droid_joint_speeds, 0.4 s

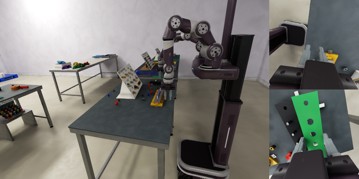R joints 30 54 30 65 0 31 -15, 464 -422 80, 1 -1 -100, -25 -97 1, 53. L joints 16 32 30 119 -7 -1 81, 321 259 122, 0 0 -100, 100 0 0, 25. Torso joints 866. Base. Camera 244 1209 569, 31 -88 -36, -95 -30 -7

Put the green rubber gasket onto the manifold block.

[-0.46, -0.39, 0.26, 0.45, -0.02, -0.31, 1.15, 0.54, 0.00, 0.00, 0.00, 0.00, 0.00, 0.00, 0.00, 0.73, 0.000, 0.000, 0.000, 0.000]
